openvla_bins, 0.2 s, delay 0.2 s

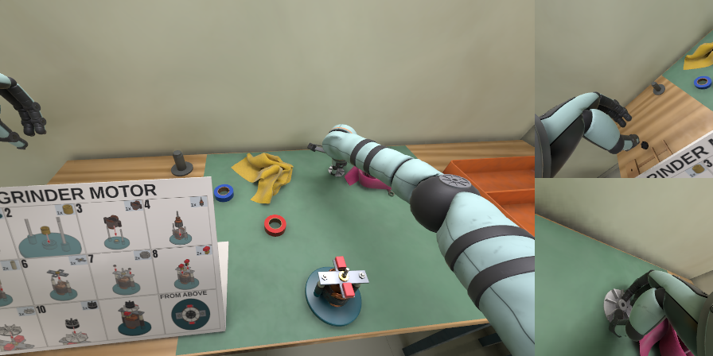R 240 -24 771, -1 73 69, 63 -52 57, 8, tips 14 23 91, 15 51 92, 5 37 61. L -347 -63 321, -2 73 69, 22 67 -71, 23, tips 13 -22 104, 20 -57 105, 5 -57 106. Base. Camera 508, 2 -73 -69

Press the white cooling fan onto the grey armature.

126 126 127 128 128 128 0 128 128 128 128 128 128 128 128 125 128 128 128 128 128 128 72 128 128 128 128 128 128 128 128 128 128 128 128
